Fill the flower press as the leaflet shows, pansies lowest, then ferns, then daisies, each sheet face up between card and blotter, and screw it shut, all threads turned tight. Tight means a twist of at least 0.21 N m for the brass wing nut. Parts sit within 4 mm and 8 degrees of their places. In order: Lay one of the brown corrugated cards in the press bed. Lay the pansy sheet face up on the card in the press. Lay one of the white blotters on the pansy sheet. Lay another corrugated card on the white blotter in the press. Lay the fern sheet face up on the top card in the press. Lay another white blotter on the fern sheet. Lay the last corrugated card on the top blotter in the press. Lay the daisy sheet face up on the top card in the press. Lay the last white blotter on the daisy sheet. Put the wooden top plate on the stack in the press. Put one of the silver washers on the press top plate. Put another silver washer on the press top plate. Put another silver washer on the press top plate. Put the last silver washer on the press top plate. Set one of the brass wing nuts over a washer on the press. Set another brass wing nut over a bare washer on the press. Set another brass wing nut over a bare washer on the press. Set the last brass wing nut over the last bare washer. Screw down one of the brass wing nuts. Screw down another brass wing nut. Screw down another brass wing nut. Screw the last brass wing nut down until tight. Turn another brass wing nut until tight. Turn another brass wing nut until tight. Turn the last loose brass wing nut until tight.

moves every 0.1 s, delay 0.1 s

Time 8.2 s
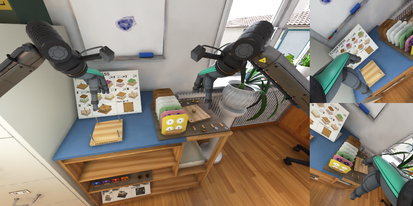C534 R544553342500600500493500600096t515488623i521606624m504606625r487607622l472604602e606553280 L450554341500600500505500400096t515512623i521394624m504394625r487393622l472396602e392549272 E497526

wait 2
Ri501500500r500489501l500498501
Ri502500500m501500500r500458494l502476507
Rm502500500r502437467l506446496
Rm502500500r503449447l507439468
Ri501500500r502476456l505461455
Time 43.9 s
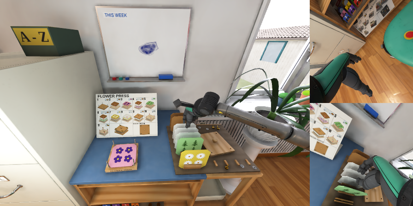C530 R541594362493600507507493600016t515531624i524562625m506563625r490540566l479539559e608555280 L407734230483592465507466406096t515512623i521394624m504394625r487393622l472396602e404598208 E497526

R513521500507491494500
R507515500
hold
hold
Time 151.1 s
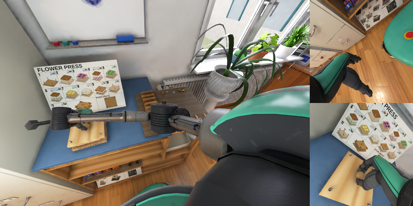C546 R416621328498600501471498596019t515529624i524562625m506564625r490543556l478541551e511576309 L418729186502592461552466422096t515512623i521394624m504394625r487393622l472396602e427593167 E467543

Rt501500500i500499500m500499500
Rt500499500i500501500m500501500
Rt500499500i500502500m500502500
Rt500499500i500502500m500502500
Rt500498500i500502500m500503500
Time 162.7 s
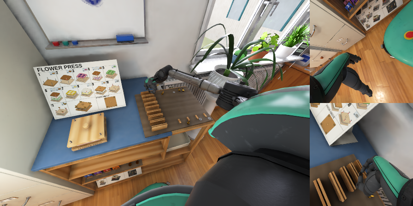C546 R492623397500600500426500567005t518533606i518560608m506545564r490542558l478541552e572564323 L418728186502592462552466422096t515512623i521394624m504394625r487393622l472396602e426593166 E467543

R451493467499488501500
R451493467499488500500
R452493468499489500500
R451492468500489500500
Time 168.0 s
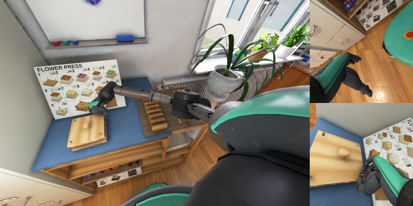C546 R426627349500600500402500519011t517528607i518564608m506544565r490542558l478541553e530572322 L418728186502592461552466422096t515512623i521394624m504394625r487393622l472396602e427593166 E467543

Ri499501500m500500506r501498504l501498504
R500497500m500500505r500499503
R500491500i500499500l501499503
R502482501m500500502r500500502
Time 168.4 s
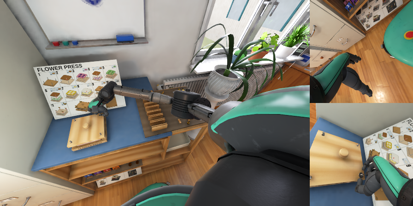C546 R426627349500600500402500519017t517525606i517569608m506544572r490540563l479539557e530572322 L418728186502592461552466422096t515512623i521394624m504394625r487393622l472396602e427593166 E467543

R508472501500502500500r500500502
R519469501500505500500
R537480501500509500500r500501501
R553495502500512500500r500501501
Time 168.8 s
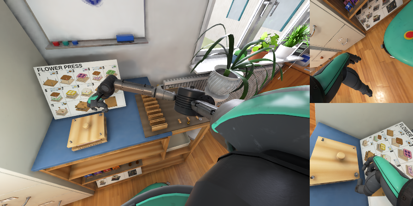C546 R429617349500600500403500522016t517525606i517569608m506544574r490539565l479539559e535570324 L418728186502592462552466422096t515512623i521394624m504394625r487393622l472396602e427593166 E467543

R560503502500514500500
R561504502499514500500
R560505501499514499500e556492493
R560505502499514499500e555487491
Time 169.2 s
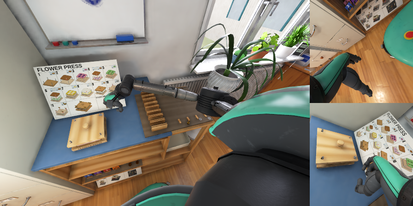C546 R451616350499600501408499540016t517525606i517569608m506544574r490540566l479539559e558571324 L418728186502592462552466422096t515512623i521394624m504394625r487393622l472396602e426593166 E467543

R560506502500514499500
R561506502500514499500
R561505502500514500500
R560505502500514500500
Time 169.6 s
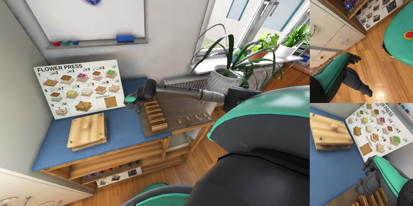C546 R476619351500600501418500557016t517525606i517569608m506544574r490540566l479539559e580565319 L418729186502592462552466422096t515512623i521394624m504394625r487393622l472396602e427593166 E467543

R560504502500514499500
R560504502499514499500
R560504502499514500500
R560505502500513500500
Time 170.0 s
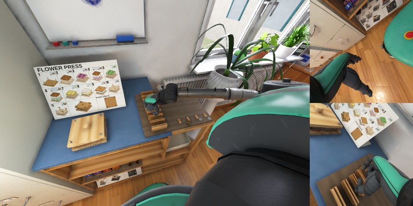C546 R500621352500600500431500572016t517525606i517569608m506544574r490540566l479539559e597551311 L418729186502592462552466422096t515512623i521394624m504394625r487393622l472396602e427593166 E467543

R560504502500513499500
R560504502500514499500
R559504502500514500500
R560505502500514500500
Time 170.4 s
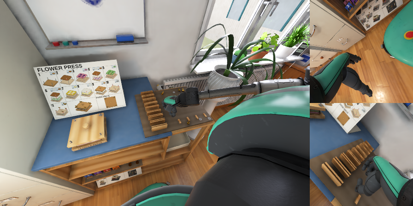C546 R525623353500600500446500584016t517525606i517569608m506544574r490540566l479539559e606531303 L418729186502592462552466422096t515512623i521394624m504394625r487393622l472396602e427593166 E467543

R560505501500514500500e507470480
R560504502500514500500e507477479
R560504502500514500500
R560505502500514499500
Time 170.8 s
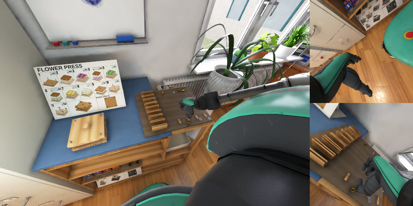C546 R549625353499600500464499593016t517525606i517569608m506544574r490540566l479539559e609518295 L418729186502592462552466422096t515512623i521394624m504394625r487393622l472396602e427593166 E467543

R559506501500514499500
R554510502500513499500
R539520501500509500500
R522526500500505500500
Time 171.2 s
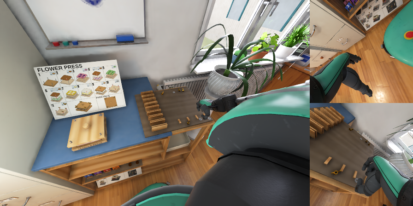C546 R573628354500600500483500599016t517525606i517569608m506544574r490540566l479539559e612514288 L418729186502592462552466422096t515512623i521394624m504394625r487393622l472396602e427593167 E467543

R509518500
hold
hold
hold
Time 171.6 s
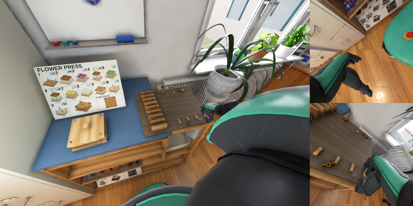C546 R579635354500600500487500599016t517525606i517569608m506544574r490540566l479539559e613519288 L418729186502592461552466422096t515512623i521394624m504394625r487393622l472396602e426593166 E467543

hold
hold
R499501500
R497502500
R496503500
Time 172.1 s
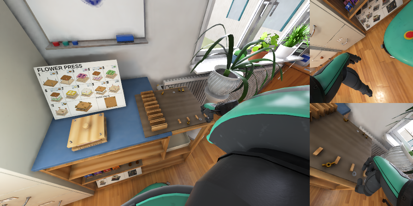C546 R578635354500600500487500599016t517525606i517569608m506544574r490540566l479539559e613519288 L418729186502592461552466422096t515512623i521394624m504394625r487393622l472396602e427593167 E467543

R496503500
R496503500499499500500
R495503500
R495504499
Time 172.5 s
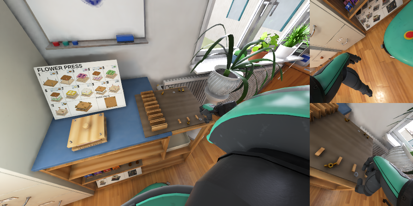C546 R577636354500600500487500599016t517525606i517569608m506544574r490540566l479539559e612520290 L418729186502592462552466422096t515512623i521394624m504394625r487393622l472396602e427593167 E467543

R495505499
R496505500
R498505500
R500505500
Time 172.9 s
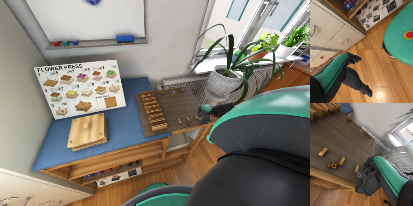C546 R575638354500600499486501599016t517525606i517569608m506544574r490540566l479539559e612522291 L418729186502592462552466422096t515512623i521394624m504394625r487393622l472396602e427593167 E467543

R500505500500499500500
R500505500
R500505500
R500505500
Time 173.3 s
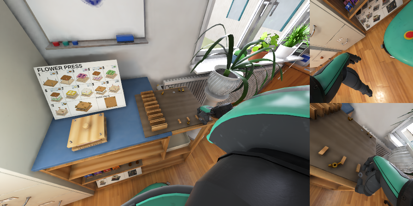C546 R575640354500600499485501599016t517525606i517569608m506544574r490540566l479539559e612524292 L418729186502592461552466422096t515512623i521394624m504394625r487393622l472396602e427593167 E467543

R500505500
R500505500
hold
R500499500
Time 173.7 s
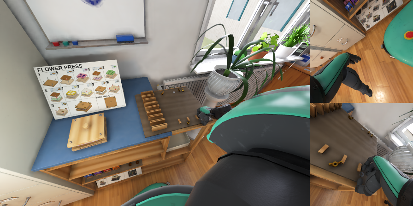C546 R575642354500600500486500599016t517525606i517568607m506544574r490540566l479539559e612525293 L418729186502592462552466422096t515512623i521394624m504394625r487393622l472396602e427593167 E467543

hold
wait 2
R500500499
hold
Rt500503500i500497500
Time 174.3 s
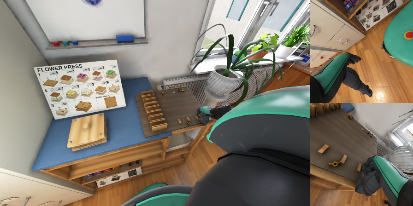C546 R575642354500600500486500599016t517525606i517569607m506544574r490540566l479539559e612525293 L418729186502592462552466422096t515512623i521394624m504394625r487393622l472396602e427593167 E467543

R500500501t500505500i500495500
R500500501501500500500
Ri500495500
R500500500t500502500i500495500
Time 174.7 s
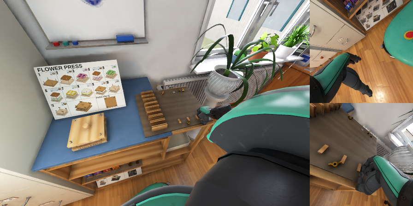C546 R575642354500600500485500599010t517529606i518565608m506544574r490540566l479539559e612525292 L418729186502592461552466422096t515512623i521394624m504394625r487393622l472396602e427593167 E467543

Ri500495500
Rt501502500i501495500
Rt501503500i501495500
Rt500504500i500495500
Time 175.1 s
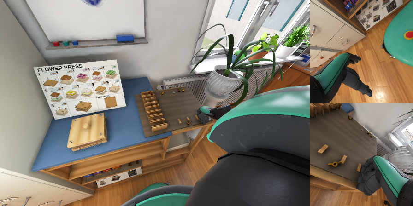C546 R575642354500600500486500599005t518531606i518559608m506544574r490540566l479539559e612525292 L418729186502592461552466422096t515512623i521394624m504394625r487393622l472396602e427593167 E467543

Rt500501499i500499499
Rt500503498i500497498m500500497r500500498l500500498
R501500500i501496497r500500497
R500496500t501504498i501495498m500500497l501500497
R500491500t500504498m500500497r500500497
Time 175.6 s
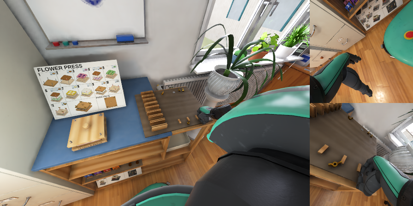C546 R575642354500600500485500599005t517532607i518559608m506544572r490540564l479539558e612525292 L418729186502592461552466422096t515512623i521394624m504394625r487393622l472396602e427593167 E467543

R498480500m500500497r500500497l501501498
R493471500500499500500m500500497l500500498
R476470499500495500500m500500497r500500497l500500498
R459477497500492500500
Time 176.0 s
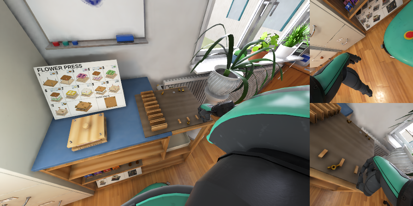C546 R574635354500600500485500599005t517532607i518559608m506544568r490540561l479540555e612520290 L418729186502592461552466422096t515512623i521394624m504394625r487393622l472396602e427593166 E467543

R447486496499490500500m500500497r500501498l500501498
R443492496499489500500
R442495497500489500500
R442495496500489500500m500501499r499501499l500501499
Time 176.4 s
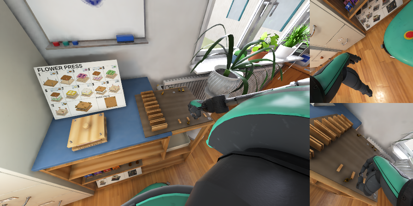C546 R555628353500600500472500596005t517532607i518559608m506544565r490541558l479540553e611519293 L418729186502592461552466422096t515512623i521394624m504394625r487393622l472396602e427593167 E467543

R442495496500489501500
R442495496500488501500
R442495496500488500500
R442495496500489500500
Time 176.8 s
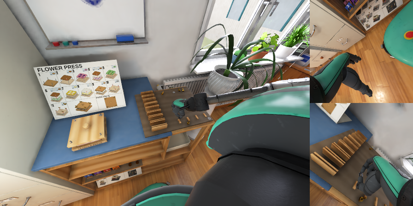C546 R531625351500600500457500590005t517532607i518559608m506545564r490542558l478541552e608530301 L418729186502592462552466422096t515512623i521394624m504394625r487393622l472396602e427593167 E467543

R442495496500489500500
R442495496500489501500
R442495495500489501500
R442495496500489500500
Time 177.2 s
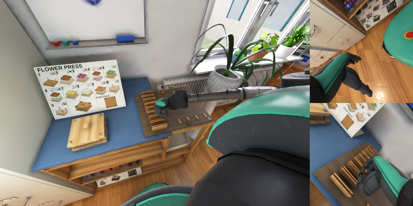C546 R508623349500600500443500582005t517532607i518559608m506545564r490542558l478541552e600546309 L418729186502592461552466422096t515512623i521394624m504394625r487393622l472396602e427593167 E467543

R442495495500489500500e463533520
R442494495500489500500e459528520
R442494495500489501500e456524518
R442495495500489501500
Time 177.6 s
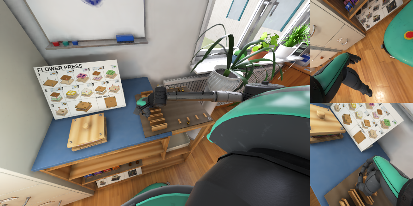C546 R484621348500600500431500572005t517532607i518559608m506545564r490542558l478541552e585560317 L418729186502592461552466422096t515512623i521394624m504394625r487393622l472396602e427593166 E467543

R443495496500489501500
R443495496500489500500
R443495496500489500500
R442495495500489501500
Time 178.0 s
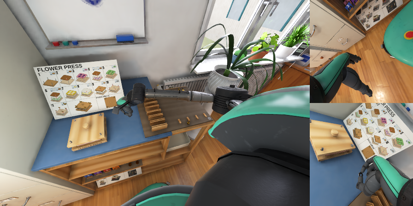C546 R461619346500600500420500561005t517532607i518559608m506545564r490542558l478541552e566568323 L418728186502592461552466422096t515512623i521394624m504394625r487393622l472396602e426593166 E467543

R442495495500489501500
R443494495500489501500e447498502
R443494496501489501500e446494500
R443494496501489501500
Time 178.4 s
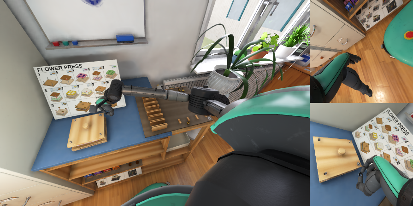C546 R437617344500600499412501547005t517532607i518559608m506545564r490542558l478541552e544570325 L418729186502592461552466422096t515512623i521394624m504394625r487393622l472396602e427593166 E467543

R443495496500489501500
R443495496500489501500
R443497496500489501500
R446501496500490501500
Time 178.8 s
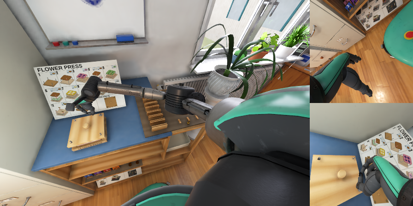C546 R414615342500600499405501532005t517532607i518559608m506545564r490542558l478541552e521566322 L418729186502592461552466422096t515512623i521394624m504394625r487393622l472396602e427593166 E467543

R461513497500493501500
R478522498501496501500e468491480
R492518501e485495490
Re495498498
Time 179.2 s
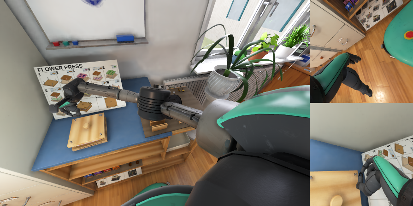C546 R397619340501600499402501521005t517532607i518559608m506545564r490542558l478541552e501561311 L418729186502592461552466422096t515512623i521394624m504394625r487393622l472396602e427593167 E467543

hold
R501501501
hold
R500500500500500500500
